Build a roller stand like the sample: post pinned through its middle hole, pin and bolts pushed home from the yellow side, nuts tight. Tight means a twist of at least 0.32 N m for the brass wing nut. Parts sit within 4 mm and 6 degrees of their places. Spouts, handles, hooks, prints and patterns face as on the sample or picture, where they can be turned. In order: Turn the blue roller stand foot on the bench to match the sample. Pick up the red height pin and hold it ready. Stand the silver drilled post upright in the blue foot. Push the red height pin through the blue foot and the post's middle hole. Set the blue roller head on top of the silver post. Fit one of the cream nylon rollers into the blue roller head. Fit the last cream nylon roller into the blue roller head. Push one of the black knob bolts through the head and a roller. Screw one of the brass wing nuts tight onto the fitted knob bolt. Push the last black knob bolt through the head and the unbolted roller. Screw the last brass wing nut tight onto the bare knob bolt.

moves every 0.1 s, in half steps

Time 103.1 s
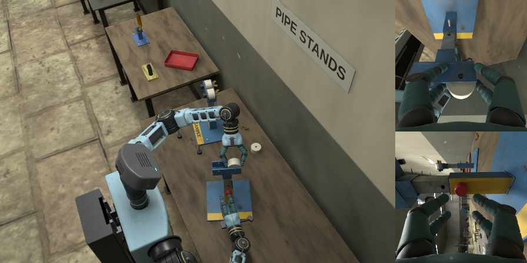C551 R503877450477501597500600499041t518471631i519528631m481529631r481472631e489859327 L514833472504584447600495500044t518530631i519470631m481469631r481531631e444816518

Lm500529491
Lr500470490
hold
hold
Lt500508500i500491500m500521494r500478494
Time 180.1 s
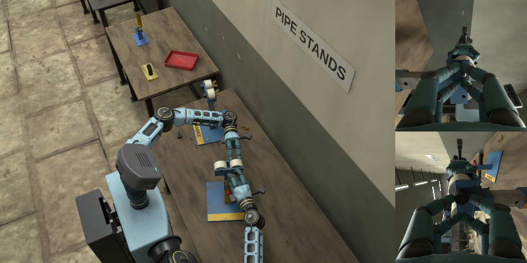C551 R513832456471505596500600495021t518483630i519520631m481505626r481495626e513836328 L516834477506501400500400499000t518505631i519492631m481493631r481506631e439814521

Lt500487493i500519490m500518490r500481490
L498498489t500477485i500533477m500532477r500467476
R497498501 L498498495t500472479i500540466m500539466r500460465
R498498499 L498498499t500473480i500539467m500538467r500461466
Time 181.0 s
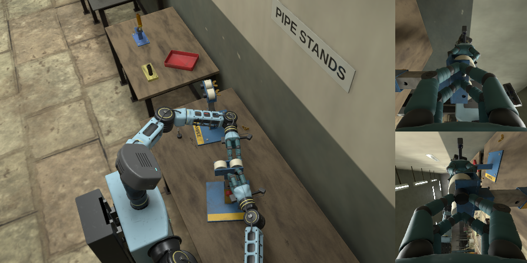C551 R513832456471505596500600495022t519482631i519520630m481505626r481495626e513836329 L516834477506500400500400500000t519502629i519493630m481495630r481504630e439814521

Lt500479486i500533475m500532475r500468475
Rt500515494i499474488m500485491r500515491 Lt500485490i500525483m500524483r500475482
Rt499500500i500501500m500501500r500501500 Lt500491495i500517490m500516490r500484490
Rt500498500i500502500m500502500r500498500 Lt500497498i500507496m500506496r500494496
Rt500496500i500504500m500504500r500496500 Lt500501500i500500499m500500499r500500499
Rt500490500i500509500m500513502r500486502 Lt500501500r500500499
Ri500510500m500516503r500483503
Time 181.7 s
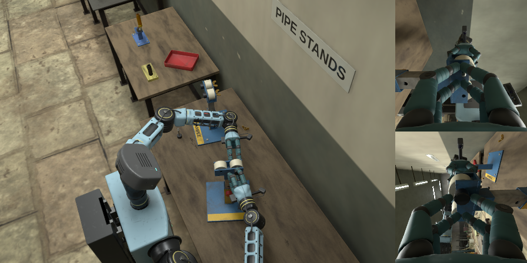C551 R513832456471505596500600495033t519476631i519525631m481511627r481490627e513836329 L516834477506500400500400500000t519505630i519491630m481492630r481506630e439814521

Rt500495500i500505500m500515503r500484503
Ri500499500m500511502r500489502 Lt500495497i500509496m500509496r500491496
Ri500498500m500507502r500494502 Lt500484490i500525484m500524484r500476484
Rr500496501 Lt500481488i500529480m500528480r500472479
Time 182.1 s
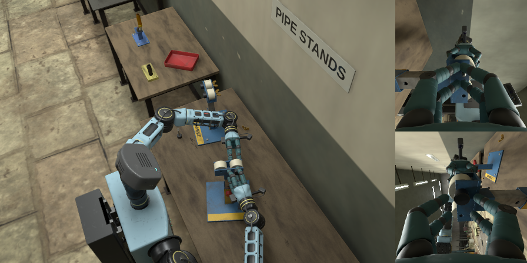C551 R513832456471505596500600495042t519471631i519529631m481526630r481474630e513836329 L516834477506500400500400500000t519504629i519493629m481494629r481505629e439814521

Lt500488493i500519488m500519488r500481487
Lt500495497i500510494m500509494r500490494
Lt500502501i500500499m500499500r500500499
Rm500501500 Lt500503501i500498501m500498501r500502501
R498498495 L498498499m500498501
R499498485 L497498509t500505501i500496501m500496501r500505501
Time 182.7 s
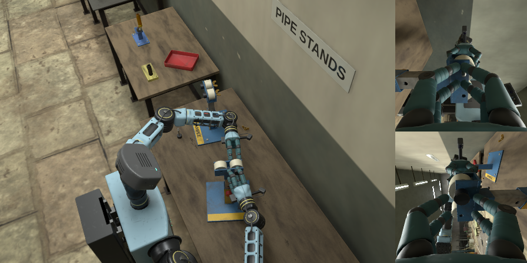C551 R513832456471505596500600495042t519471631i519529631m481528631r481472631e513836328 L516834477506500400500400500000t519506629i519491629m481492629r481507629e439814521

R499494472 L496494524t500510501i500492501m500490501r500511501e505492498
R501478456 L494478542t500513501i500490501m500488501r500513501
R501454448 L495456551i500492501m500491501r500510501
R501418460 L495420539t500504501i500496501m500496501r500505501
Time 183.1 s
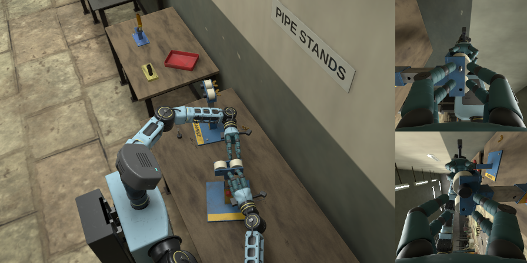C551 R513829450471505596500600495042t519471631i519529631m481529631r481472631e512834323 L515831483506500400500400500021t519519631i519482631m481481631r481518630e439812521

R498394480 L496394518r500501501
R497396501 L497392497t500499500i500501500m500501500
R497416509 L498414489r500499500
R497448508 L498446489t500499500
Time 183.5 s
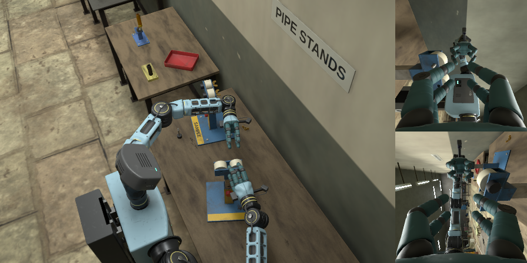C551 R513813448471505596500600495042t519471631i519529631m481529631r481472631e515825322 L515815485506500400500400500021t519519631i519481631m481481631r481519631e438807522

R497476503 Lt500499500m500501500r500499500
Li500501500m500501500r500499500
L499498497m500501500r500499500
Lt500499500i500501500m500502500r500498500
hold
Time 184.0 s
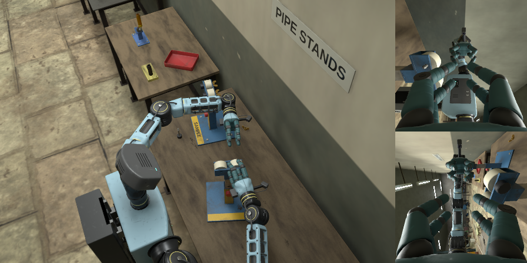C551 R513810449471505596500600495042t519471631i519529631m481529631r481472631e516823323 L515811484506500400500400500020t519518631i519482631m481482631r481518631e437806523

Lm500501500r500499500 B500500498
B501502490
B503503479
B504505468
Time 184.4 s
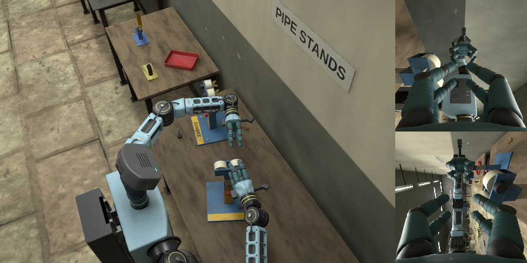C551 R515810447474505596500600495042t519471631i519529631m481529631r481472631e514824320 L518811482503500400500400500018t519517631i519483631m481483631r481517631e441806523

B506506458
B507508448
B508509440
B509510433
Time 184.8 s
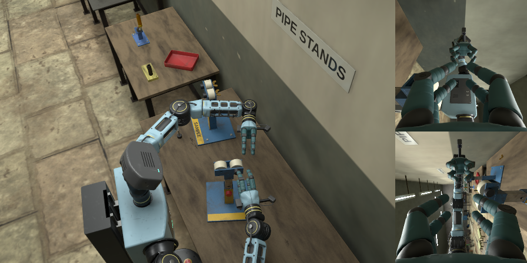C551 R522810436489505599499600495042t519471631i519529631m481529631r481472631e503824311 L531812470488500401500400500018t519517631i519483631m481483631r481517631e461806522

L496498499 B510511428
B510511424
B510512422
B511512421
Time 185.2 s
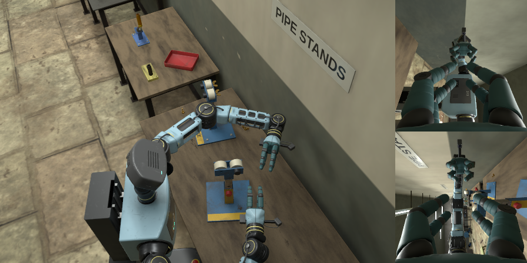C551 R530810417511505599498600495042t519471631i519529631m481529631r481472631e483824300 L546812449465500406500400500018t519517631i519483631m481483631r481517631e490806515

B511512421
B510511424
B509510428
B509509434
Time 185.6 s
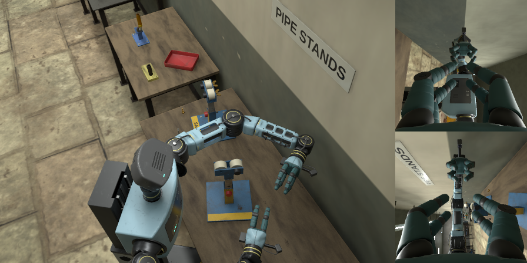C551 R534810397534505594497600496042t519471631i519529631m481529631r481472631e461824294 L557812424445500417500400500018t519517631i519483631m481483631r481517631e517806501

B508509440
B507508448
R497498501 B506507458
B504505468
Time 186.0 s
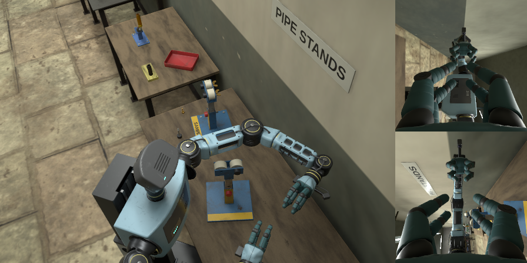C551 R534810383548505587496600496042t519471631i519529631m481529631r481472631e445823292 L561812406432500426500400500018t519517631i519483631m481483631r481517631e534806488

B502503478
B501501489
hold
hold
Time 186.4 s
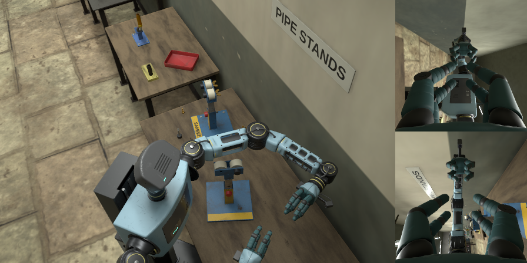C551 R533809379552505585496600497042t519471631i519529631m481529631r481472631e441823292 L561811401429500429500400500018t519517631i519483631m481483631r481517631e538806485

hold
hold
hold
L483504505509498503500
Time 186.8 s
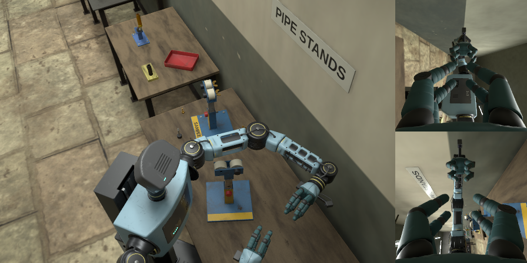C551 R533810379552505585496600497042t519471631i519529631m481529631r481472631e441823292 L561812401429500429500400500018t519517631i519483631m481483631r481517631e538806485

L469512515519498507500
L454524545536494513500
L446534581549492517500
L447538615559488521500
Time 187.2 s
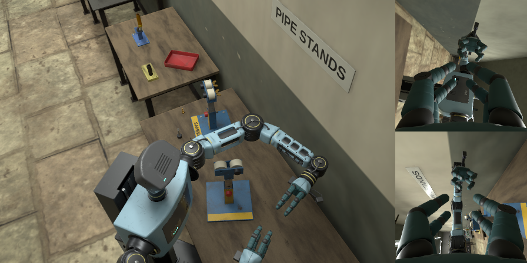C551 R533810379552505585496600497042t519471631i519529631m481529631r481472631e441823292 L554816409432510428509403478018t519517631i519483631m481483631r481517631e533804495

L453542634564486522500
L459542642568482524500
L464542644571480527500
L466542645573474528500
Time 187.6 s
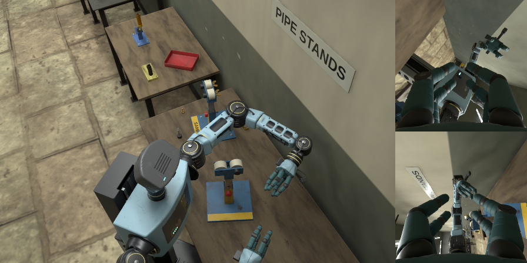C551 R533810379552505585496600497042t519471631i519529631m481529631r481472631e441824292 L548824433437529428527421445018t519517631i519483631m481483631r481517631e520803513

L467542648574470530500
L469542648574464530500
L472542647576460531500
L472542647576456531500
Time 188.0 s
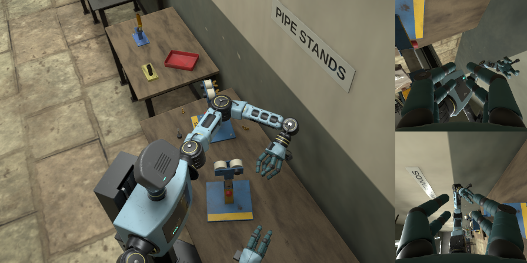C551 R533809379552505585496600497042t519471631i519529631m481529631r481472631e441824292 L543832458446549432553456427018t519517631i519483631m481483631r481517631e504804524

L474542646575452528500e419516531
L474544646575446528500e421516527
L476544646573442528500e427514521
L476546646571438527500
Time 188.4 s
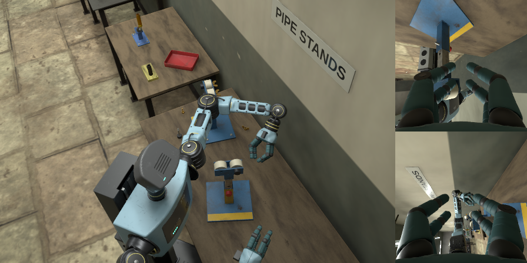C551 R533810379552505585496600497042t519471631i519529631m481529631r481472631e441824292 L540840484457568441579497439018t519517631i519483631m481483631r481517631e490807530

L476546646568434524500e436488514
Re500500500 L479548645565432521500e437460510
L479546645564430518500e443444505
L481548646560428515500
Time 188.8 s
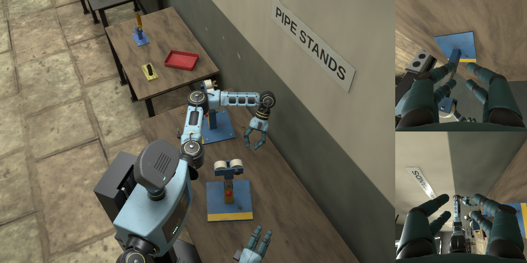C551 R533810379552505585496600497042t519471631i519529631m481529631r481472631e441824292 L537849508469583454595524479018t519517631i519483631m481483631r481517631e478802532

L483548646557428512500
L483552645554428508500
L485554645551428505500
L486556643548428502500e479492499
